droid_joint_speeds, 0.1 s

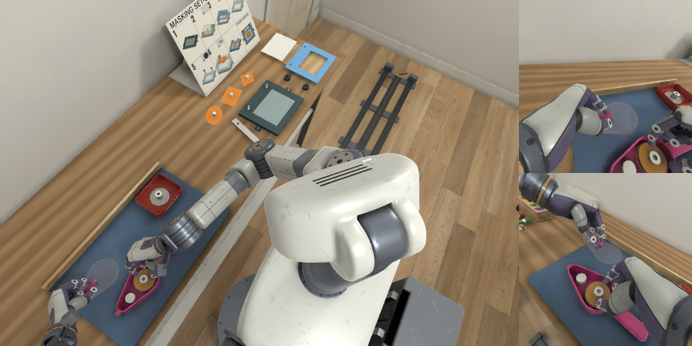R joints 43 16 -78 109 20 -65 76, 411 138 857, -14 39 -91, 94 35 0, 17, tips 15 25 125, 15 70 125, 6 43 73, -10 42 63, -22 40 58. L joints -2 35 1 109 66 -58 21, 497 232 881, 1 -68 -73, -100 -1 0, 0, tips 15 -37 125, 15 -60 126, 7 -44 66, -10 -42 59, -22 -41 53. Torso joints 728. Base. Camera 120 156 1789, 18 -45 -88, -85 -52 9

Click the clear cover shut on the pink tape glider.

[0.20, 0.16, 0.18, 0.09, 0.43, 0.04, -0.09, 0.82, 0.000, 0.000, 0.000, 0.000, 0.000, 0.000, 0.000, 0.000, 0.000, 0.000, 0.000, 0.000, -0.004, -0.011, 0.008, -0.06, 0.01, 0.03, 0.04, 0.01, 0.01, -0.01, 1.00, 0.000, 0.000, 0.000, 0.000, 0.000, 0.000, 0.000, 0.000, 0.000, 0.000, 0.000, 0.000, 0.000, 0.000, 0.000, 0.001, 0.000, 0.000, 0.00]
